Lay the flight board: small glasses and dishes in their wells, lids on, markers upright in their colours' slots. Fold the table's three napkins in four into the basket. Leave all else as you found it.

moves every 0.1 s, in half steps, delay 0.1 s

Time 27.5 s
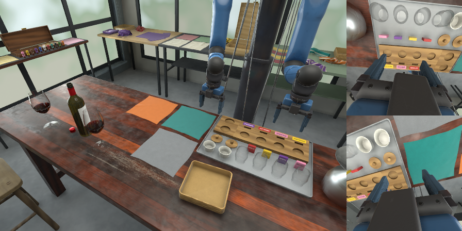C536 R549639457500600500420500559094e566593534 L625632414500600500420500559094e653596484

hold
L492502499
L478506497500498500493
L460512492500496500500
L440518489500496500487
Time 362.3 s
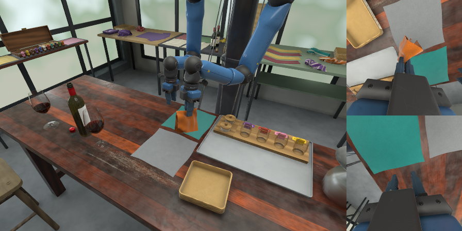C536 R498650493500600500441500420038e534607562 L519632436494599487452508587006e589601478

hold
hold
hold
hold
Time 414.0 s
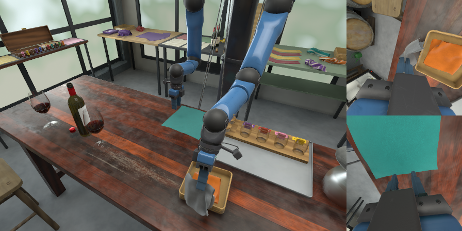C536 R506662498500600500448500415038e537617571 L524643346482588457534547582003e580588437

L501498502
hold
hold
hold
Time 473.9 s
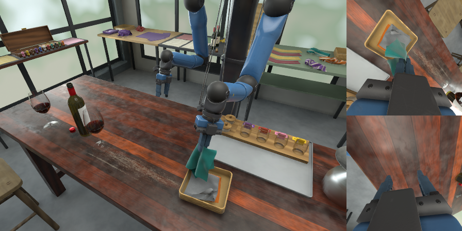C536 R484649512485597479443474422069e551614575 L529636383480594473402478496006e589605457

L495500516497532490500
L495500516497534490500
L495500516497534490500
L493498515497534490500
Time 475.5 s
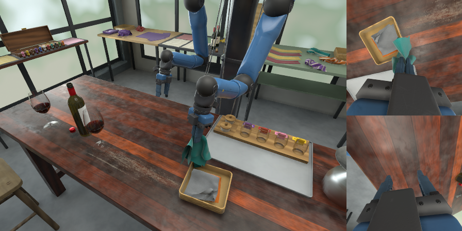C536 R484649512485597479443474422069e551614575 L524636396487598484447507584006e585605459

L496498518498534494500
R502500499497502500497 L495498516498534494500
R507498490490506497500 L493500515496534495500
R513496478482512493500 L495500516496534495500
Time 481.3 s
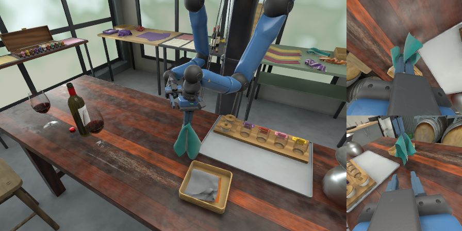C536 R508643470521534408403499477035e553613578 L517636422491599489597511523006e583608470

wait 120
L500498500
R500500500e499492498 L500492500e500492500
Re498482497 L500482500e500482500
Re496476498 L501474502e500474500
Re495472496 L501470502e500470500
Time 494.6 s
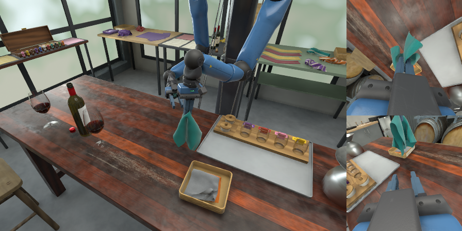C536 R508643470522534408403499477035e551599576 L517620422491599489597511523006e583592470

hold
hold
hold
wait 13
R502494489
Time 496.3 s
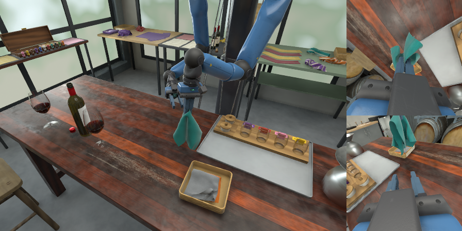C536 R508643470521534408403499477035e551598576 L517620422491599489597511523006e583592470

R502490476497498500497
R504486465496496498500
R504482458496496498500
R503480453494496499500
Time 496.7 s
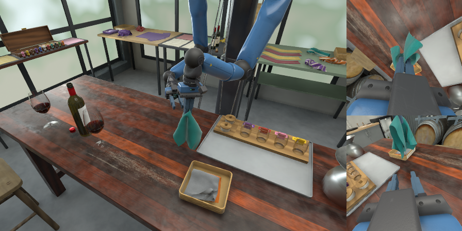C536 R509641465523532408403500476032e547599575 L517620422491599489597511523006e583592470

R504482455494496499496
R504480455494496499500
R504480455494496499500
R504482455493496498500
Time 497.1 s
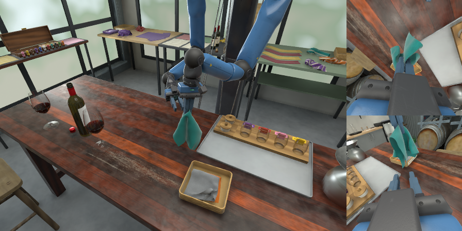C536 R510637455526528408404499473028e541600571 L517620422491599489597511523006e583592470

R505484456
R506490464497498500500
R504494472497498500497
R505498476
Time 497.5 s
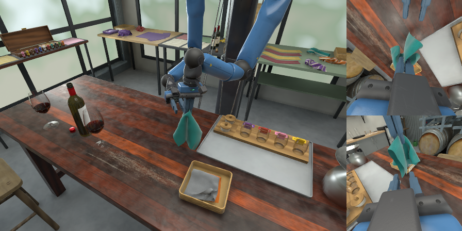C536 R511634445528525407404500471028e536601565 L517620422491599489597511523006e583592470

R506500481
R506502481
R506504481
R504504482
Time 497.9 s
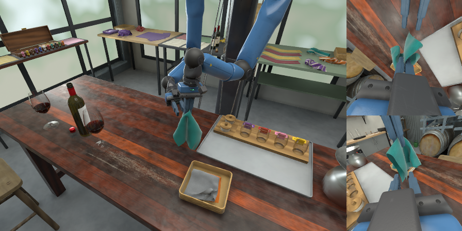C536 R512634440529524407405499470025e534602562 L517620422491599489597511523006e583592470

R506504481
R506504481
R507504482
R505504484
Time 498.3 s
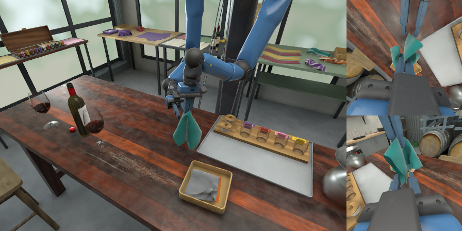C536 R513635436529524407405499470025e532602559 L517620422491599489597511523006e583592470

R504502485
R503502490
hold
hold
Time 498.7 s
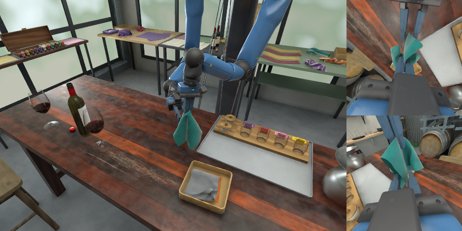C536 R514636433529524407405499470025e531602557 L517620422491599489597511523006e583592470

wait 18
R500498500500500500492
hold
R498500501
hold
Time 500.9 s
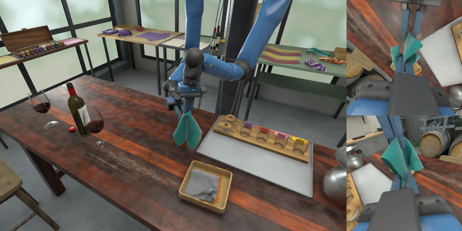C536 R514636433529524407405499470017e531602557 L517620422491599489597511523006e583592470

R499500498500500500492
hold
hold
hold
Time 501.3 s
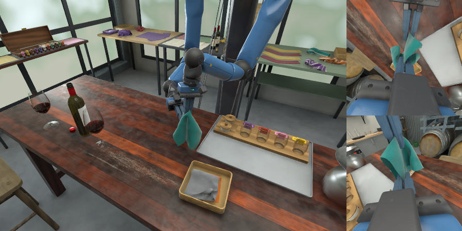C536 R514636433529524407405500470009e531602557 L517620422491599489597511523006e583592470

R498498501500500500495
R498498501500500500495
hold
R499500498
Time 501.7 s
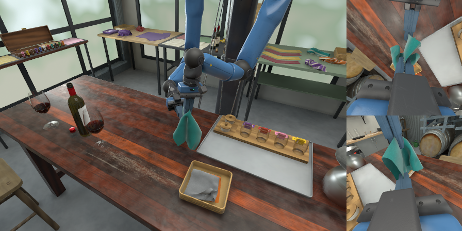C536 R513636433529524407405500470002e531602557 L517620422491599489597511523006e583592470

hold
hold
hold
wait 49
R491496504 L491496504
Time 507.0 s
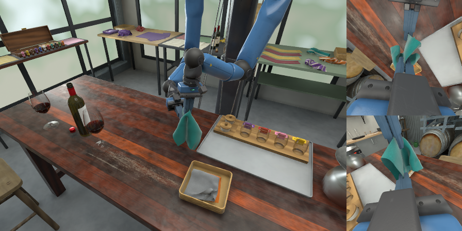C536 R513636433529524407405500470002e531602556 L517620422491599489597511523006e583592470

R480494510 L479494508
R469492513 L471492511
R467490512 L467490512
R465488513 L463488514
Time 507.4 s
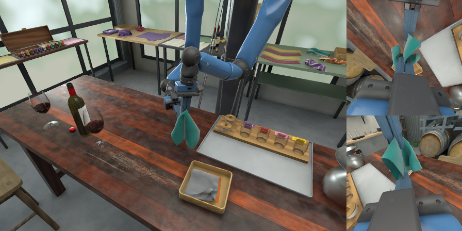C536 R509635434529524407405499470002e531602556 L513619424491599489597511523006e581590470

R465488513 L463488514
R465488513 L465488513
R465490513 L468488514
R471492511 L471490511
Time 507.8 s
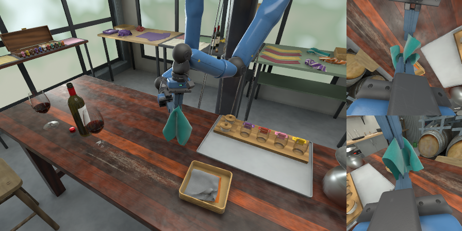C536 R501633437529524407405500470002e530602555 L505617427491599489597511523006e575587469

R477492509 L477492509500500500519
R486494505 L486496505
L497498502
hold
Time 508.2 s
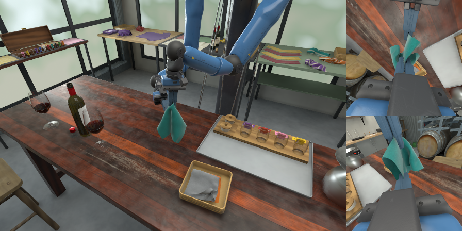C536 R496631439529524407405500470002e529602555 L500615428492599489597511523006e571585469

R503500500
hold
L500500500500500500515
hold
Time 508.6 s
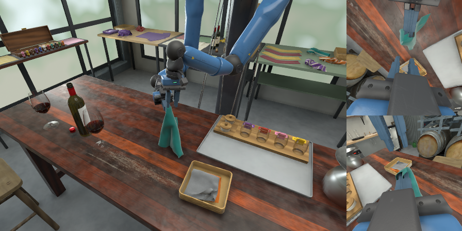C536 R496631439529524407405500470002e529602555 L500615428491599489597511523025e571585469

hold
hold
hold
hold
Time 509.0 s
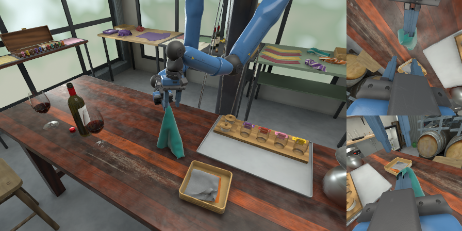C536 R496631439529524407405500470002e529602555 L500615428492599489597511523040e571585469

L502498499
L508498491498496501500
L519498481498490504500
L532498469498482507500
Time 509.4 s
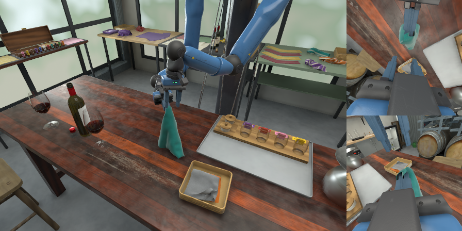C536 R496631439529524407405500470002e529602555 L501615428491599489596511524040e572585469

R500498500 L542498459496478508500
R495492504500502510500 L544498455497476510500
R489484506501502522500 L545500457497474510500
R487478509500502527500 L544502465494474509500
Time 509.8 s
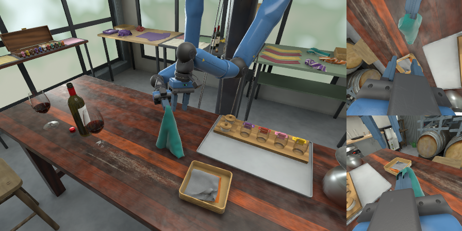C536 R496630439528525407404497471002e529602555 L509614419487598485591518539040e578589468

R486476511500504530500 L539508479496474511500
R486476511500504530500 L528510491501474514500
R486474511500502530500 L520512503504476519500
R484474509500504530500 L514514509504476522500
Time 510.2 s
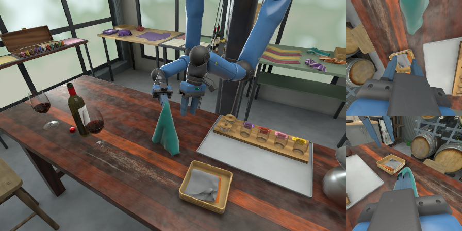C536 R493626441519530407407476473002e532602558 L517616414482596480579526556040e586593469

R483474507500504530500 L513518515505476524497
R483476507504502529500 L510518520506476525500
R483474507509502528500 L509520523506476525500
R485472506513500525500 L509522526507476522500
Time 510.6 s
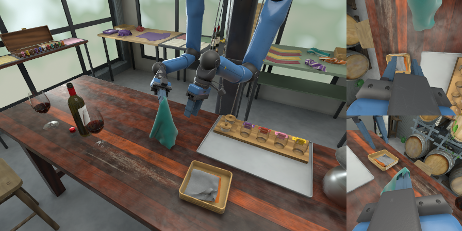C536 R489620443510535407414455474002e533602560 L520620417469593479561536570040e595597475

R485472506519498523500 L507522527507476522500
R482472506521500522500 L505522526505476524500
R482472506521500522500 L506522525505476524500
R479470505519500523500 L503520525508478524500
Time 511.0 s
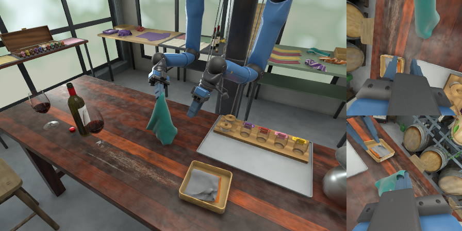C536 R485614445503548412424444467002e532602558 L521625423457587476540542581037e606600484

R480470507519500523500 L502522526512482526500
R482470506521500522500 L499522528513488528497
R482470506521500522500 L497522530516490528500
R479468505521500522500 L496522528519492529500
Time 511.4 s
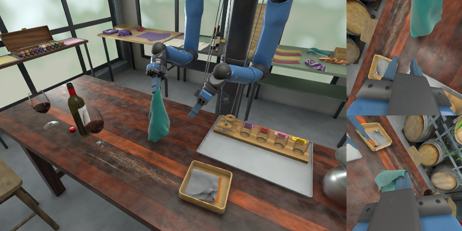C536 R481607446493561421434437458002e528602553 L522629429444579476520541589037e615602491

R479470505522500523500 L494520529517494530500
R479470505521500525500 L494520529517494530500
R482468506521500522500 L494520529519492529500
R482466506521500522500 L491520529519492529500
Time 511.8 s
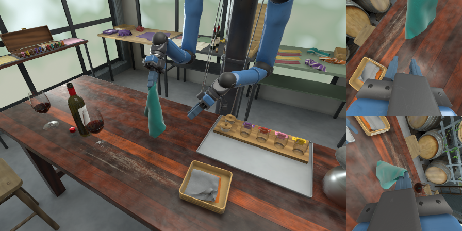C536 R476601448481570431446434448002e524601546 L520634435428568482506531595034e623602498

R480468507521498522500 L491520529517494530500
R482472506518498521500 L491520529517494530500
R485476503515500517500 L491520529519492529497
R492486503510500510500 L493518530519492529500
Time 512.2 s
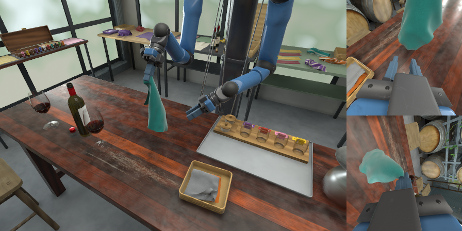C536 R472594449470576442457435437002e520599538 L518639441416552486495518598034e628601502

R497496502 L494518529516494528500
L495516524515494527500
L497514520514494522500
L498508511
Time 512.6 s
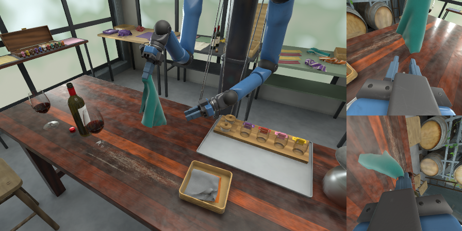C536 R471592449466577445460436434002e520598536 L517643447407535487487504599031e631600504

L500502503502500503500
hold
hold
L498498501
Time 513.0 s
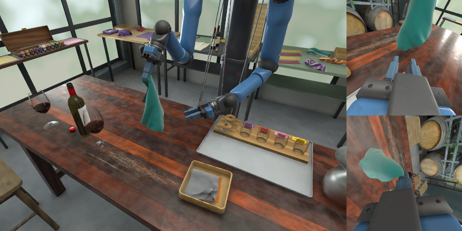C536 R471592449466577445460436435002e520598536 L517644449406531487486499599031e631600504

hold
hold
R500498500
hold
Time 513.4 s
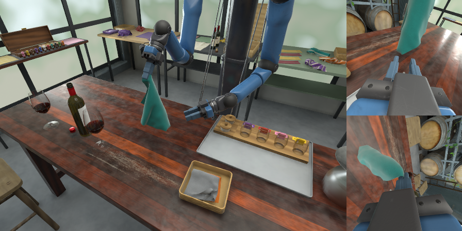C536 R471592449466577445460436435002e520598536 L516644449406531487486499599031e631600504

hold
hold
hold
hold
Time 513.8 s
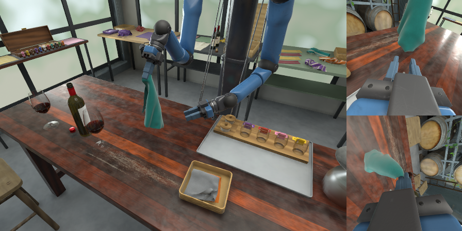C536 R471592449466577445460436435002e520598536 L516644449406531487486499599031e631600504

hold
hold
hold
hold
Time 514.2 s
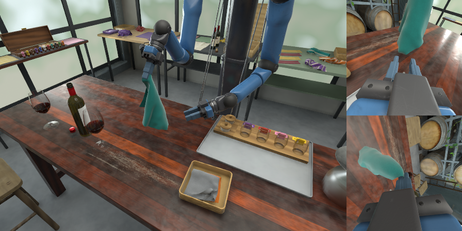C536 R471592449466577445460436435002e520598536 L516644449406531487486499599031e631600504

hold
hold
hold
hold
